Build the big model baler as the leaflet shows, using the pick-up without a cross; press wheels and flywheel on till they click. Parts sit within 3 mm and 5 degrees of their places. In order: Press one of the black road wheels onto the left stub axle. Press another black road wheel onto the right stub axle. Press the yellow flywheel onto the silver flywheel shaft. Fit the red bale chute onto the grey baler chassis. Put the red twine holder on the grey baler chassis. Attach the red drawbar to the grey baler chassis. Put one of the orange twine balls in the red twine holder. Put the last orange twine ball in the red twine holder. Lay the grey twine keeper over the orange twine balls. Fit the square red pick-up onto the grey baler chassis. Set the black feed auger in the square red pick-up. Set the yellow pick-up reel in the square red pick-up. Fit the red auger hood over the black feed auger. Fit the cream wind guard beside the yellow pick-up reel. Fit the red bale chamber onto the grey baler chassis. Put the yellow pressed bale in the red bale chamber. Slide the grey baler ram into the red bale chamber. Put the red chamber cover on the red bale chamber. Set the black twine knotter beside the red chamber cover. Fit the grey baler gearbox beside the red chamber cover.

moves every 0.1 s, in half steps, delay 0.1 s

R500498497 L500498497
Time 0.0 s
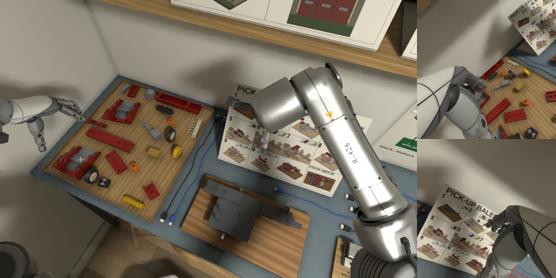C557 R540637346500600500554500584104t509490633i525612635m507613635r489613631e571613255 L400638344500600500446500416104t509510633i525388635m506387635r489387631e312599279

B501495496
B504482486
B506468475
B507460470
B506464473
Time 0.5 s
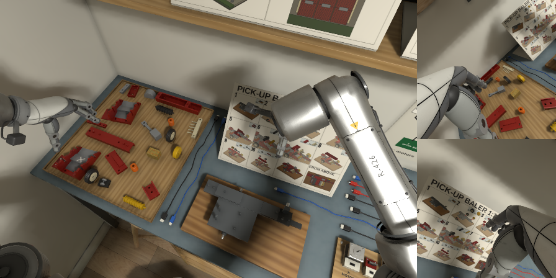C557 R558637336500600500559500581104t509490633i525612635m507613635r489613631e584613242 L418638342500600499441500419104t509510633i525388635m506387635r489387631e327599283

B504477483
hold
hold
hold
hold
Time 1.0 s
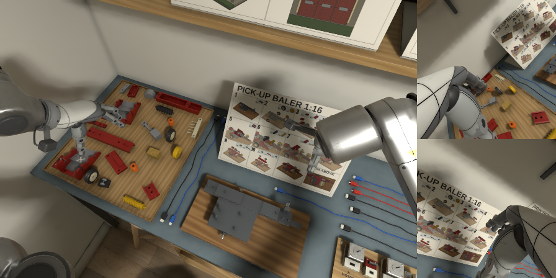C557 R565637330501600500561500579104t509490633i525612635m506613635r489613631e590613236 L426638341500600499439500421104t509510633i525388635m506387635r489387631e334599283

hold
hold
hold
hold
hold
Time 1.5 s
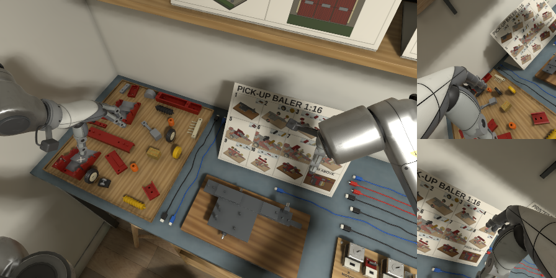C557 R567637330500600500561500579104t509490633i525612635m506613635r489613631e590613236 L428638340500600500439500421104t509510633i525388635m506387635r489387631e335599283

hold
hold
L503494494
Re500498503 L500490497e501492504
Re501496501 L499484499e501484504
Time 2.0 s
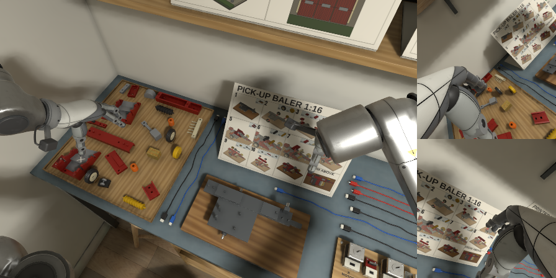C557 R567637330500600500561500579104t509490633i525612635m506613635r489613631e590613236 L428637340500600500439500421104t509510633i525388635m506387635r489387631e335599283

R499500496e503492500 L500478497e503478506
Re504490501 L501474496e501474507
Re504488501 L501468496e501470507
Re504486501 L500464497e501464504
R500500497e506486500 L499462496e501462504
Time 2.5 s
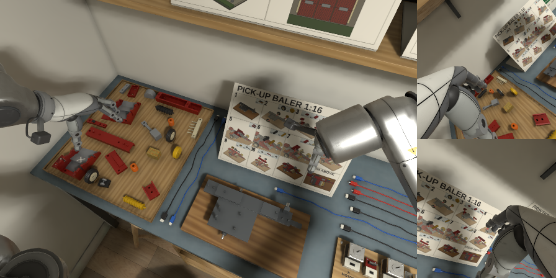C557 R567637330500600500561500579104t509490633i525612635m506613635r489613631e592610235 L428630340500600500439500421104t509510633i525388635m506387635r489387631e335591283

Re506484500 L500458497e503460506
Re504484499 L501456496e501460507
Re504484499 L500454497e501460507
Re504482499 L500452497e501456507
Re504482499 L500452497e503454506
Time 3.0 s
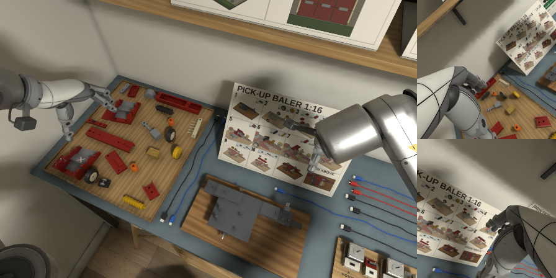C557 R567637330500600500561500579104t509490633i525612635m506613635r489613631e593605234 L427619341500600500439500421104t509510633i525388635m506387635r489387631e335581283

Re503482500 L501454496e503456506
Re503482500 L501454496e503460506
Re503484500 L501456496e501462507
Re503484500 L500460497e501460507
Re503482500 L499464496e501458504
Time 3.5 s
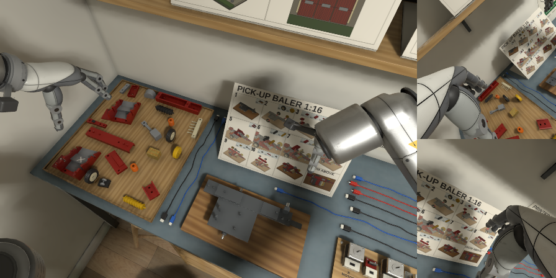C557 R567637330500600500561500579104t509490633i525612635m506613635r489613631e594600234 L428608341500600500439500421104t509510633i525388635m506387635r489387631e335570283

Re500484500 L499468496e501462504
Re500488500 L501472496e503470506
Re500492500 L501476496e501478507
R501496496 L500482497e501486507
L500488497e501490507
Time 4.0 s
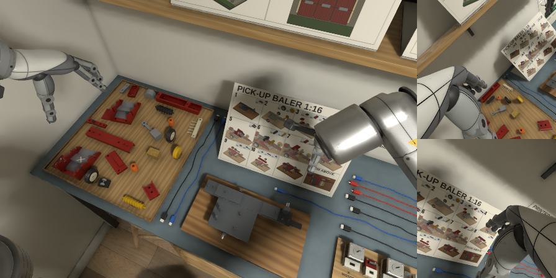C557 R567637330500600500561500579104t509490633i525612635m506613635r489613631e594596233 L428602340500600500439500421104t509510633i525388635m506387635r489387631e335563283

hold
hold
R500498497
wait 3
L501498496499498499500
L503498494497496497500
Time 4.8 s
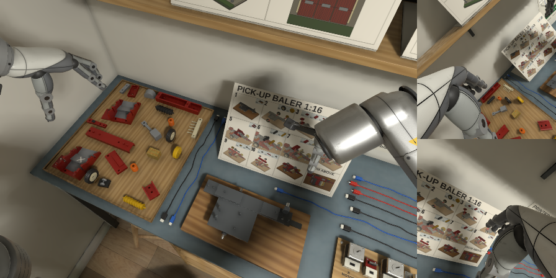C557 R567637330500600500561500579104t509490633i525612635m506613635r489613631e594596233 L428601341500600500439500421104t509510633i525388635m506387635r489387631e335562283

L506500494494492494500
L511502494493488490500
L516504493489484486500
L520506492486480483500e507490504
L521508490483476480500e508488503
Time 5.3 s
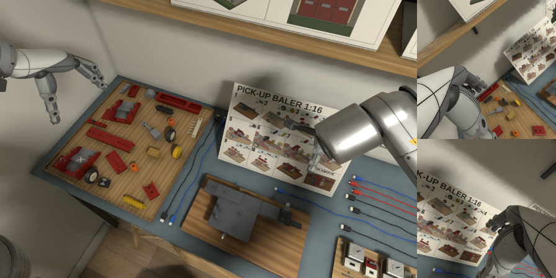C557 R567637330500600500561500579104t509490633i525612635m506613635r489613631e594596233 L431602340509599492447498415104t509510633i525388635m506387635r489387631e335561283

L524508490479470479500e508488506
L527506490476466476500e508488509
L530508493473462473500e508488509
L531510495469458469500e508488509
L531510495466454469500e508488509
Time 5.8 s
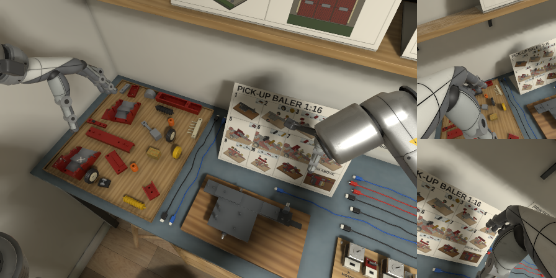C557 R567637330500600500561500579104t509490633i525612635m506613635r489613631e594596233 L438605338534592478473487405104t509510633i525388635m506387635r489387631e337558284

L531508497464450466500e511486509
L531510500459444464500e513486510
L531510503456440464500e514484511
L528512506454438464500e514484514
L525512509449434463500e514484514
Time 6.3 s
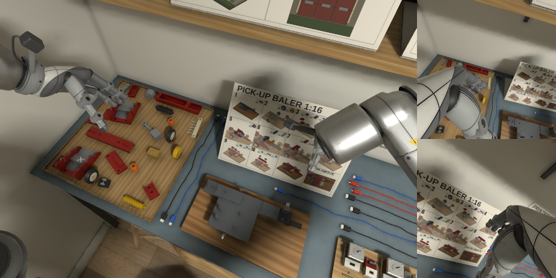C557 R567637330500600500561500579104t509490633i525612635m506613635r489613631e594596233 L448607338570566475511455412104t509510633i525388635m506387635r489387631e340554285

L521514513445430461500e514484514
L515520516444426463500
L511524517442424464500
L507526518439422464500
L500530520438420463500
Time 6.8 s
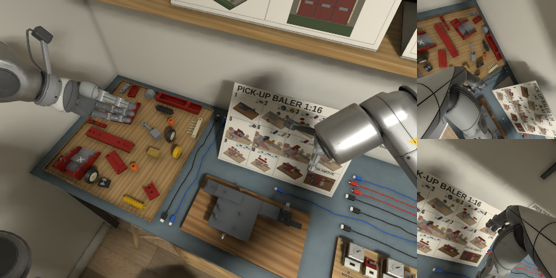C557 R567637330500600500561500579104t509490633i525612635m506613635r489613631e594596233 L454611344595532506532413462104t509510633i525388635m506387635r489387631e344550288

L493536521435418463500
L487542518434416464500e518492521
L483546514432414466500e517494523
L479548510434414467500e520492523
L476552507434414467500e520490523
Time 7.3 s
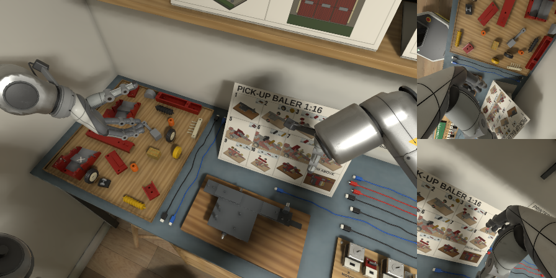C557 R567637330500600500561500579104t509490633i525612635m506613635r489613631e594596233 L451621352577523559501406535104t509510633i525388635m506387635r489387631e348547292

L475554500434414467500e521492524
L473556496437414467500e518496524
L472556491438414468500
L470556487438416468500
L472554483441418468500
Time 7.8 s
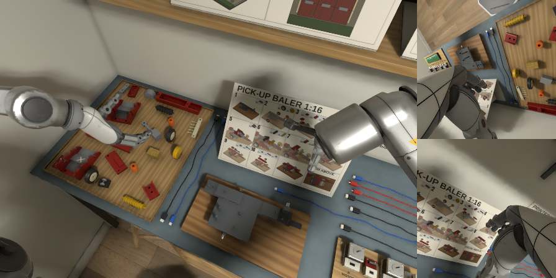C557 R567637330500600500561500579104t509490633i525612635m506613635r489613631e594596233 L442637354529550582438445556104t509510633i525388635m506387635r489387631e353545297

L473550481445418470500e515502524
L476548479449420471500e520498526
L480544480452424471500e520500523
L482540479455426471500e515504521
L480536480458428474500e514504520
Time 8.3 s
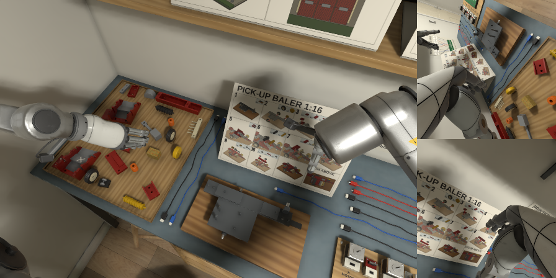C557 R567637330500600500561500579104t509490633i525612635m506613635r489613631e594596233 L435652349495582557402485512104t509510633i525388635m506387635r489387631e357545302

L483532480462432476500e511504520
L485530481468436479500e513506518
L486526486472442480500e511506517
L486524486473446481500e511506517
L486520489478450483500e510504516
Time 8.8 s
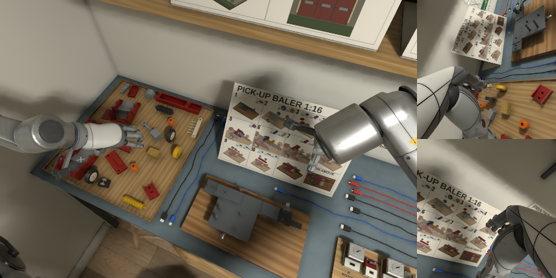C557 R567637330500600500561500579104t509490633i525612635m506613635r489613631e594596233 L431661344489597523410500457104t509510633i525388635m506387635r489387631e359546306

L489518489480456486500e510504513
L490514490485462487500e508504511
L490512493486466489500e508504511
L492508494490472490500e507502510
L494506494493478493500
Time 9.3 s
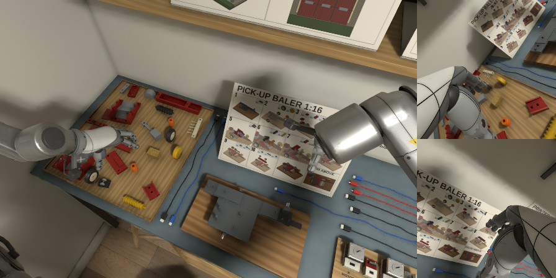C557 R567637330500600500561500579104t509490633i525612635m506613635r489613631e594596233 L428666341497600504431501427104t509510633i525388635m506387635r489387631e361547308

L494504494496484496500
L496500496497492497500
L499498496499498499500
hold
hold
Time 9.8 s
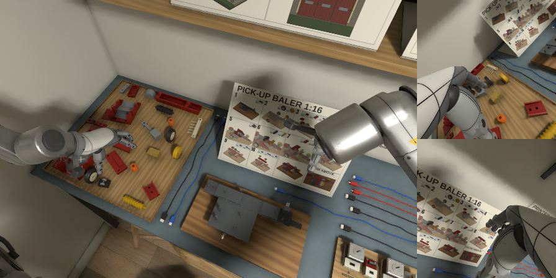C557 R567637330500600500561500579104t509490633i525612635m506613635r489613631e594596233 L428667341500600500439500421104t509510633i525388635m506387635r489387631e361547309

hold
hold
L499496496
L499496493
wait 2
L500496497
hold
R496500496501500504500
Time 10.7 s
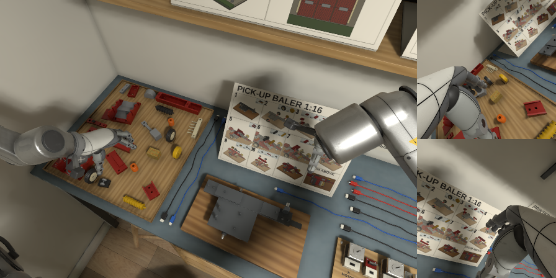C557 R567637330500600500561500579104t509490633i525612635m506613635r489613631e594596233 L428667341500600500439500421104t509510633i525388635m506387635r489387631e361547308

R487502493501502510500e500502503
R477506491501504518500e501502499
R469508491501508527500e501502496
R460510488500510534500e503504492
R452508485500512540500e503506494
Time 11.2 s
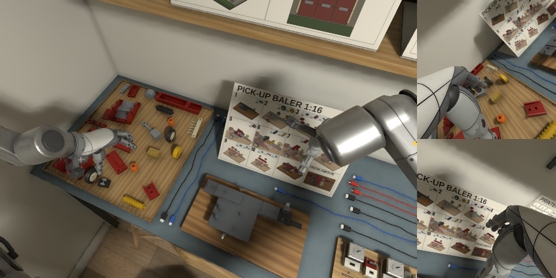C557 R560639329482598501564511576104t509490633i525612635m506613635r489613631e595596232 L428667341500600500439500421104t509510633i525388635m506387635r489387631e361547309

R445502484500516548500e506506489
R441498483497522557500e506506489
R438490483494528565500e506506486
R435480485491532571500e510510487
R438468488488538576500e510510485
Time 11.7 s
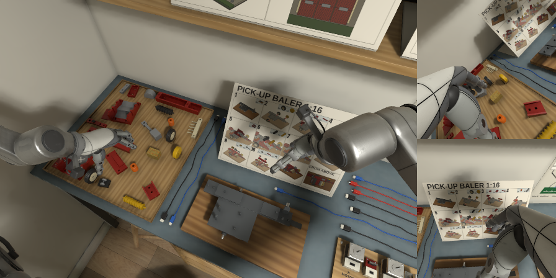C557 R542637326437577507564547561104t509490633i525612635m506613635r489613631e597597229 L428667340500600500439500421104t509510633i525388635m506387635r489387631e361547309

R444458491482544582500e509508483 Le503502503
R455446497477550587500e511510480
R469436505471556593500e511510480
R487428515465560596500e510510479
R510426524458564600500e510510479 Le507498504
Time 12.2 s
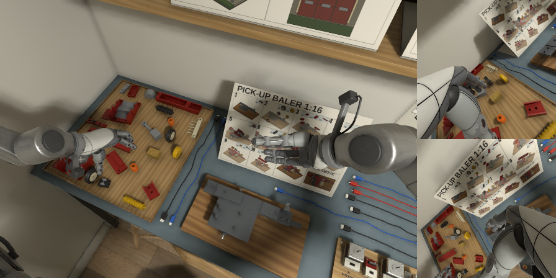C557 R530621328408518536527594522104t509490633i525612635m506613635r489613631e600598223 L428667340500600500439500421104t509510633i525388635m506387635r489387631e361547309

R532428533452566603500e511512477
R553428540450566606500e510514476
R565424543450566611500e510516476
R570424540452566617500e510526470
R575424533457564621500e510538468
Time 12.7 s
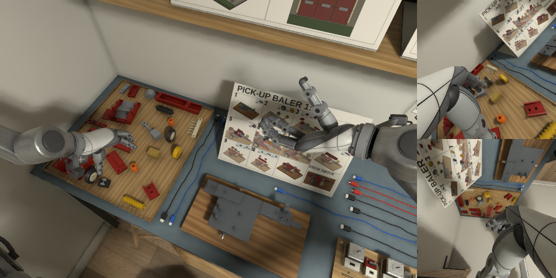C557 R545600341453473584437577490104t509490633i525612635m506613635r489613631e602600217 L428667340500600500439500421104t509510633i525388635m506387635r489387631e361547309

R578438522455562623500e509546469
R579468509451558621500e507552468
R575506496444554620500e507548465
R561548482435550614500
R540584466427542605500
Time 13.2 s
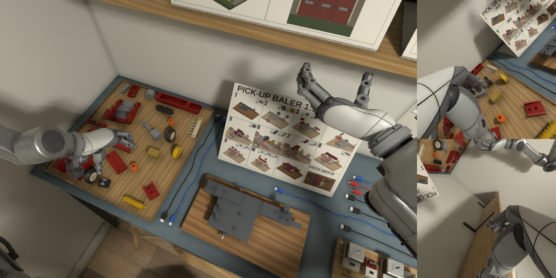C557 R566598344519509598404484521104t509490633i525612635m506613635r489613631e604610208 L428667340500600500439500421104t509510633i525388635m506387635r489387631e361547309

R516604451424536597500e502544467
R489612435422530586500e500540472
R462608419420524573500e500532475
R446590410425518555500e500520483
R437566408433510538500e499514493
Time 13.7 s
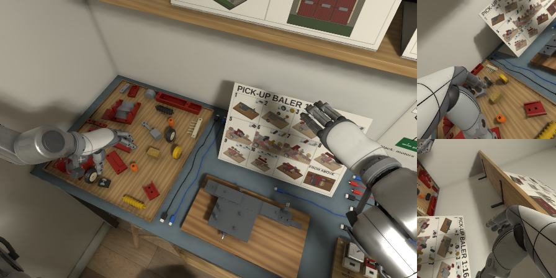C557 R562627326509579561441455567104t509490633i525612635m506613635r489613631e605619200 L428667340500600500439500421104t509510633i525388635m506387635r489387631e361547309

R436546409442504524500e499510499
R441530412449500514500e497506506
R450522415456496507500e496506510
R457516419460494503500e499504507
R464512423465494498500e499502510
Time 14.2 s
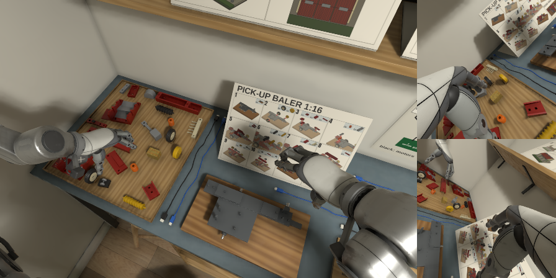C557 R547637303498598522446480582104t509490633i525612635m506613635r489613631e604622199 L428667340500600500439500421104t509510633i525388635m506387635r489387631e361547309

R472508432470494498500e497504508
R478506443475494497500e497502511
R485504453480494497500e499500507
R488502465486496497500e500500506
R495500477492498497500e500502503
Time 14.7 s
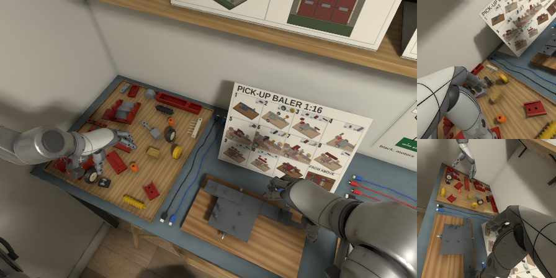C557 R542640288499600502442498582104t509490633i525612635m506613635r489613631e604623200 L428667340500600500439500421104t509510633i525388635m506387635r489387631e361547309

R497500489496498499500
hold
R500498497
hold
hold
